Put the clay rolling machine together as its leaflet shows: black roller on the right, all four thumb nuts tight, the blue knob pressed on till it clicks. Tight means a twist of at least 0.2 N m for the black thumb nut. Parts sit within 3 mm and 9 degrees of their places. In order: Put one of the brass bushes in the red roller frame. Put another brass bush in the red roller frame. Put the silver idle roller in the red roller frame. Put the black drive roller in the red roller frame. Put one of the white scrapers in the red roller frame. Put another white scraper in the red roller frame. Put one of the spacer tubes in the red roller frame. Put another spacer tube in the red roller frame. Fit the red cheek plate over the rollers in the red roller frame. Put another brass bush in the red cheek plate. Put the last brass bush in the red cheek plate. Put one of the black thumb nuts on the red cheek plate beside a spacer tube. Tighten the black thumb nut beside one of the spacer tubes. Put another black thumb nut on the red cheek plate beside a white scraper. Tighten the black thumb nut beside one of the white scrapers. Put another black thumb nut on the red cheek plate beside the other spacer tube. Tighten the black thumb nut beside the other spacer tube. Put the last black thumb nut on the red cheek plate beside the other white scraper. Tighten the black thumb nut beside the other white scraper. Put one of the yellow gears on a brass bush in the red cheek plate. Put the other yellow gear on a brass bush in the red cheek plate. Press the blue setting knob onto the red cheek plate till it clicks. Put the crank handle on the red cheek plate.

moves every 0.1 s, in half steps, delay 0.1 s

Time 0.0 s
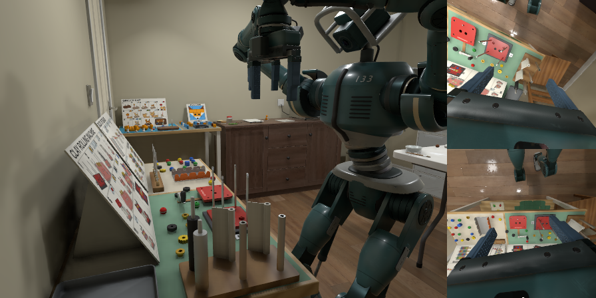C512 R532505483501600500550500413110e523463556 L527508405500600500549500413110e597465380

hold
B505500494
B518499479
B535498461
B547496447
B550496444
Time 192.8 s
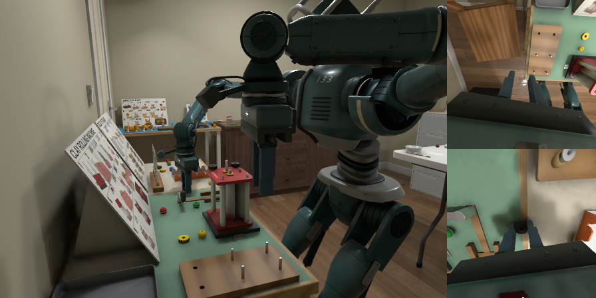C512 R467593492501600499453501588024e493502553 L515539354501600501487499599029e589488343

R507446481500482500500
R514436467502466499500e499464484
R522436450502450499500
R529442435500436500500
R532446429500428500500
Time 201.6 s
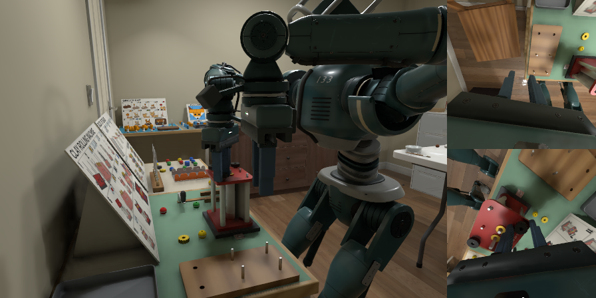C512 R500557418502600500477500403033e498495492 L515539354501600501487499599029e589488344

R502500499497380499500e497508499
R500500500498380501500
R500500500498380501500
R500502500500380500500
R500502500500388500500
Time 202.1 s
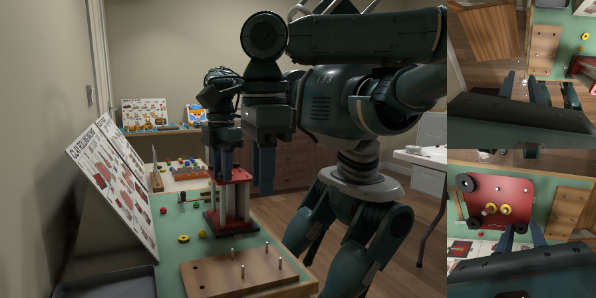C512 R500557418502600499577498436033e497498493 L515539354501600501487499599029e589488343

R500500500500430500500
R500500500500474500500
R500500500500496500500
hold
R500500500500500500467
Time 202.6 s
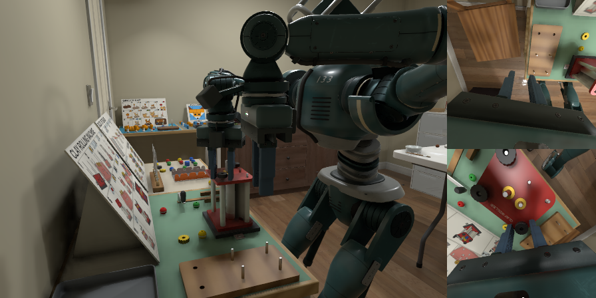C512 R500557418502600499596498473033e497499493 L515539354501600501487499599029e589488343

hold
hold
hold
R500500500500508500500
R500500500500550500500
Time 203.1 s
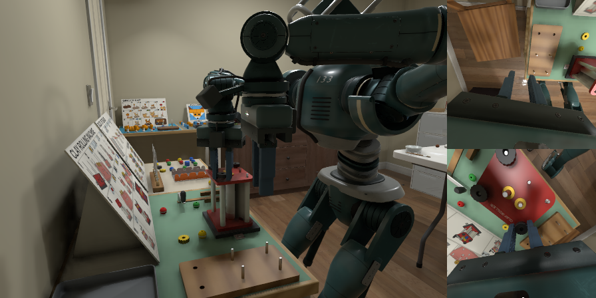C512 R500557418502600499596498471024e497499493 L515539354501600501487499599029e589488343

R500500500500594500500
R500500500500614500500
R500500500502618499500e503484498
R500500500502620499500
R500500500502618499500
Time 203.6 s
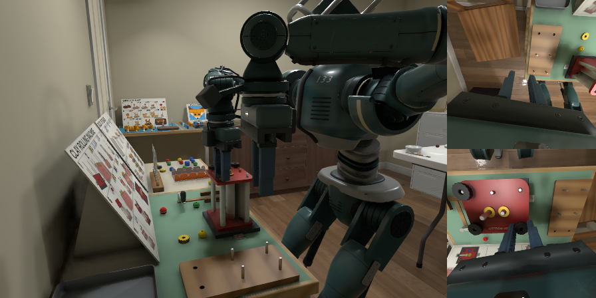C512 R500557418502600499529499404024e497496493 L515539354501600501487499599029e589488343

R500498500503620501500
R500498500503620501500
R500498500502620499500
R499498498502620499500
R499498498502620499500e507480496
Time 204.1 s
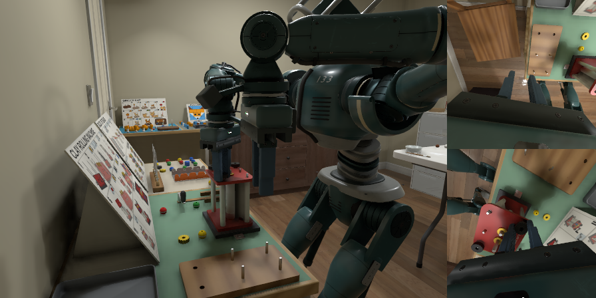C512 R500557418502600499428501431024e498493493 L515539354501600501487499599029e589488343

R499498498502618499500
R499498498502620499500
R499498498502620499500
R499498498500620500500
R498498497500620500500
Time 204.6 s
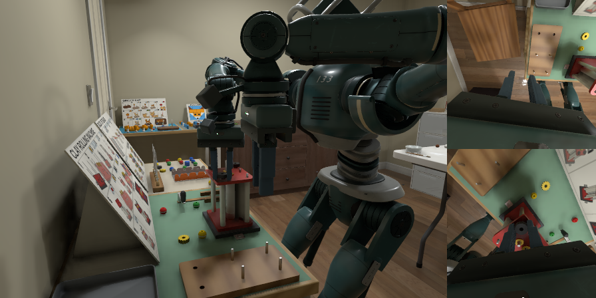C512 R500557418502600499405502533024e500488492 L515539354501600501487499599029e589488343

R498498497500620500500e512476492
R498498497500620500500
R498498497500620500500
R496498498502620499500
R496496498502618499500
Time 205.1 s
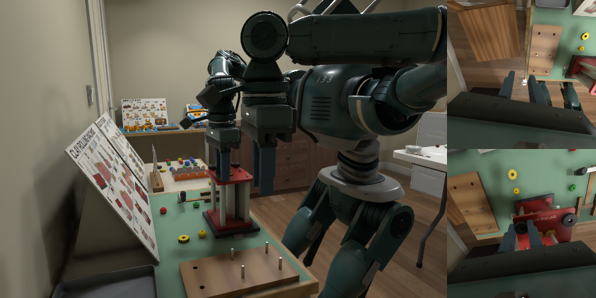C512 R500557418502600499486501599024e502483490 L515539354501600501487499599029e589488343

R496496498501620502500
R496496498501622502500
R496496498501620502500e521470489
R497496499502620499500
R497496499502612499500
